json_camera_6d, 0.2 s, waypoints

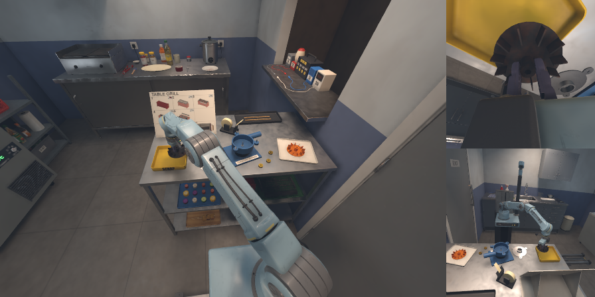R -267 7 890, -8 66 74, 61 -55 57, 21. Base. Head -6 44. Camera 1582, 0 -72 -70
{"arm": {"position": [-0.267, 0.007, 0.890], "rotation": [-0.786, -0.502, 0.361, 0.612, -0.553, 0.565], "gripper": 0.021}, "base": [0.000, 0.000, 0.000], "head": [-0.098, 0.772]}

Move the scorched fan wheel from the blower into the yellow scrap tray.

{"arm": {"position": [-0.297, 0.030, 0.906], "rotation": [-0.785, -0.505, 0.359, 0.613, -0.552, 0.565], "gripper": 0.013}, "base": [0.000, 0.000, 0.000], "head": [-0.099, 0.772]}
